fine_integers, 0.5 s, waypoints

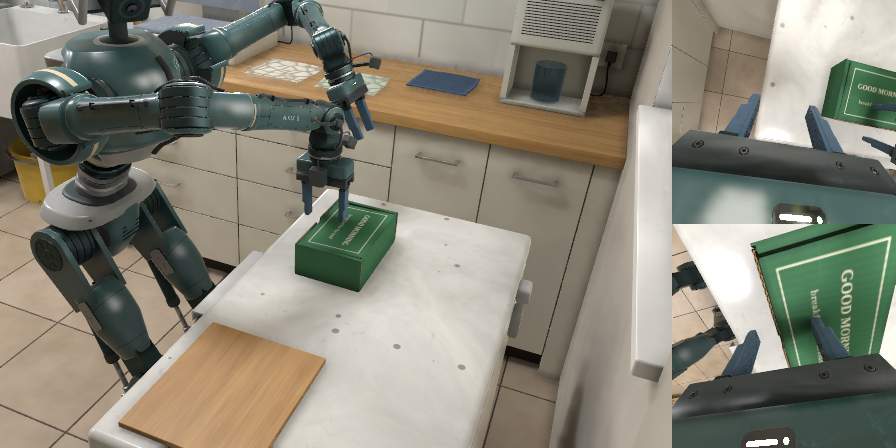R 500 28 85, 5 0 -100, 100 -1 5, 68. L 493 252 191, 48 0 -88, -1 -100 0, 60. Base. Camera 959 -1081 748, -32 81 -50, 92 39 5
50010,2850,8516,22074,21812,508,6764,49305,25241,19111,30402,-89,7769,6035,0,0,0

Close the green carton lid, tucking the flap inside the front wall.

49311,-5229,16668,22105,21804,481,7364,49309,25257,19148,30398,-85,7772,6035,0,6,1
